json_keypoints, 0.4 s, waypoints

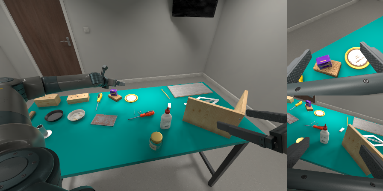R 544 -41 347, 49 72 -50, 83 -55 3, 128. L 685 687 185, 80 27 -54, 32 -95 -1, 124. Camera 127 52 653, 67 46 -58, 56 -83 0
{"right": {"points": [484.7, -127.3, 406.4, 481.9, -0.7, 344.4, 605.4, -82.2, 349.2]}, "left": {"points": [589.2, 654.3, 250.2, 707.9, 619.1, 185.0, 661.5, 755.4, 185.9]}}

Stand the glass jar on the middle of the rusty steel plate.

{"right": {"points": [484.8, -127.5, 406.3, 482.2, -0.8, 344.4, 605.6, -82.4, 349.2]}, "left": {"points": [515.5, 545.8, 256.4, 609.6, 468.4, 187.7, 618.8, 612.0, 189.1]}}
